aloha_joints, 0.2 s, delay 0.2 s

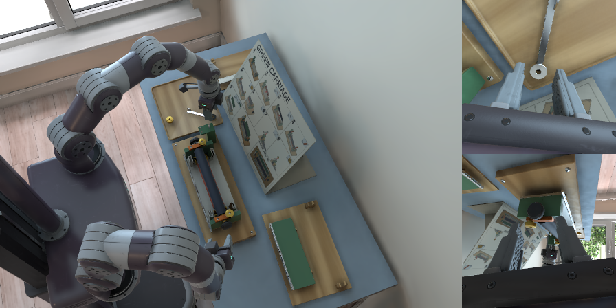R joints 29 17 43 117 88 46 163, 357 -166 138, 35 64 -69, -94 24 -25, 46. L joints 18 49 24 74 0 34 -57, 493 332 44, -1 -1 -100, 61 79 -1, 40. Torso joints 718. Base. Camera 270 -590 1474, 14 45 -88, 94 -34 -2
[0.322, 0.863, 0.414, 1.293, 0.006, 0.585, -0.988, 0.43, 0.498, 0.299, 0.752, 2.047, 1.532, 0.811, 2.851, 0.49, 0.718, 0.000, 0.000, 0.000]

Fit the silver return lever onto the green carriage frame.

[0.325, 0.924, 0.423, 1.258, 0.006, 0.550, -0.988, 0.43, 0.498, 0.299, 0.752, 2.047, 1.532, 0.811, 2.851, 0.49, 0.718, 0.000, 0.000, 0.000]
